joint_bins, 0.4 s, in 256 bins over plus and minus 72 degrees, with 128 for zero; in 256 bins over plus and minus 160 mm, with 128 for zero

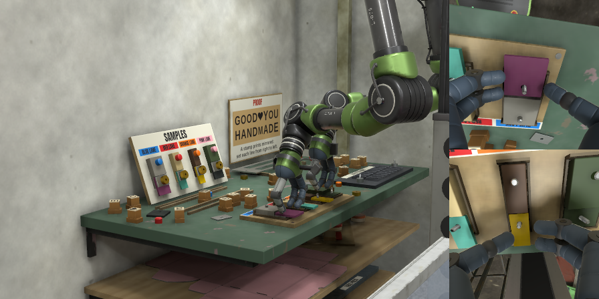R joints -43 -19 109 32 -64 124, 269 23 48, 2 0 -100, 2 -100 0, 23, tips 0 -20 129, 12 19 131, -12 20 130. L joints -25 -26 110 -37 -102 -65, 267 207 29, 2 1 -100, -3 100 1, 45, tips 0 32 129, 12 -29 130, -12 -31 131. Torso joints 816. Base. Camera -499 1587 435, 56 -81 -16, -82 -57 -1

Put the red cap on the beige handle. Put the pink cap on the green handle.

168 129 132 137 100 98 45 128 128 129 128 128 128 128 128 128 152 138 134 124 129 101 60 128 122 128 128 133 128 128 133 128 128 128 128 128
